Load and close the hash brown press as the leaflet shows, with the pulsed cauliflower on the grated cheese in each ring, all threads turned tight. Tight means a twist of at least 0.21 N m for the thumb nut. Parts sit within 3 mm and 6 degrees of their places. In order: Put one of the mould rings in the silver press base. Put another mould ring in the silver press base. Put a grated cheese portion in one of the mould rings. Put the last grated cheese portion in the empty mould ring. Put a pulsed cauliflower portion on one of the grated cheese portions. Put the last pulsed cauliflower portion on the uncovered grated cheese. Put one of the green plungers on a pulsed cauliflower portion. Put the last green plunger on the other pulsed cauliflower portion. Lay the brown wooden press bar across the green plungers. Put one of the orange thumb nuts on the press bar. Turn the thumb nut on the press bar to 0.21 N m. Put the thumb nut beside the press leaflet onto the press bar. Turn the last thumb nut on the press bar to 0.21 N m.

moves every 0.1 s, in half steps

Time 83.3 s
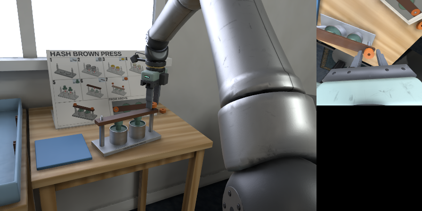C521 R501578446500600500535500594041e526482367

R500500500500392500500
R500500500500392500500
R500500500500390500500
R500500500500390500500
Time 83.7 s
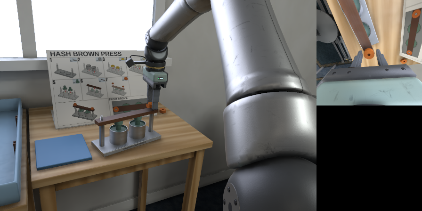C521 R501578446500600500454500589041e533484369

R500500500500392500500
R501500498500392500500
R500500500500390500500
R500500500500394500500
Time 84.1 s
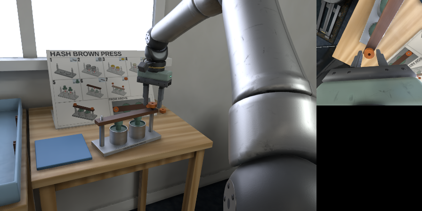C521 R501577446500600500403500526041e539486371

R500500500500410500500
R500500500500432500500
R500500500500464500500
R500502500500488500500
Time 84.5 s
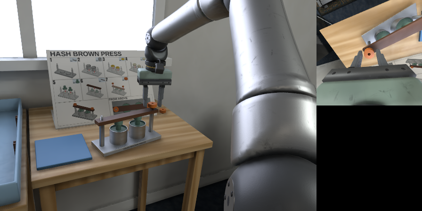C521 R501578446500600500403500475041e542487372

hold
R500500500500502500460
hold
hold
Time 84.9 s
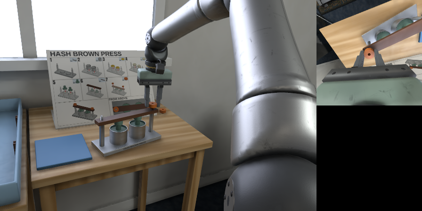C521 R501578446500600500403500474030e543488372

hold
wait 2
R500500500500526500500
R500500500500556500500
R500500500500582500500
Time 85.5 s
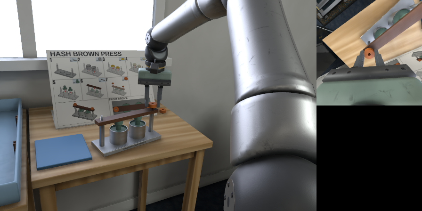C521 R501578446500600500400500503030e541487371

R500500500500600500500
R500500500500606500500
R498500499500610500500
R498500499500610500500
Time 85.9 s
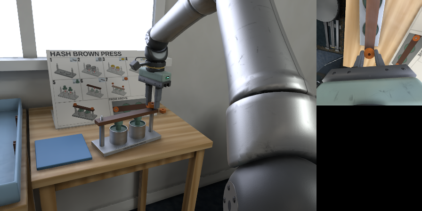C521 R501578446500600500434500575030e535484370

R498500499500608500500
R498500499500608500500
R498500499500610500500
R498500501500610500500e479496494
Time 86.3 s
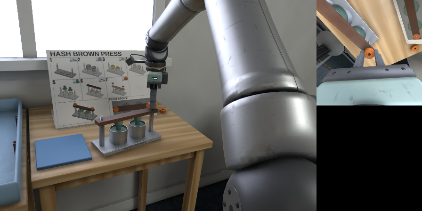C521 R501578446500600500511500599030e528483368

R498500501502610501500
R498500501502608501500
R498500501500608500500
R499500502500610500500
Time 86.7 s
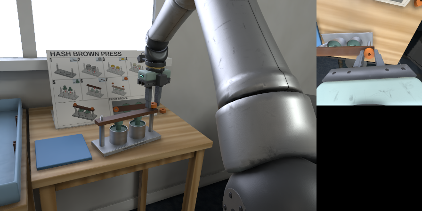C521 R501578446500600499581500559030e523482367

R499500502502610501500
R499500502502608501500
R499500502500608500500
R499500502500608500500
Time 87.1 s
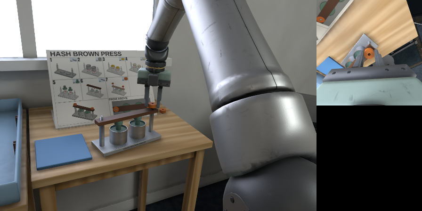C521 R501578446500600500598500480030e517482365

R499500502500610500500
R499500502500610500500
R499500502501610498500
R499500502501608498500
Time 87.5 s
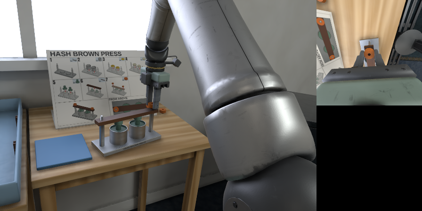C521 R501578446500600500550500414030e510483364

R499500502500608500500
R500500500500610500500
R500500500500610500500
R500500500500608500500
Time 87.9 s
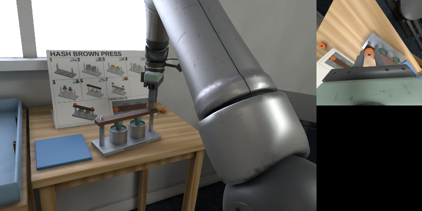C521 R501578446499600500470500405030e504484363

R500500500500608500500
R500500500498610499500
R500500500498606499500
R500500500500590500500
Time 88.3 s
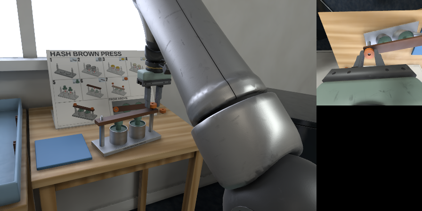C521 R501578446500600500411500455030e497487362

R500500500500568500500
R500500500500538500500
hold
hold
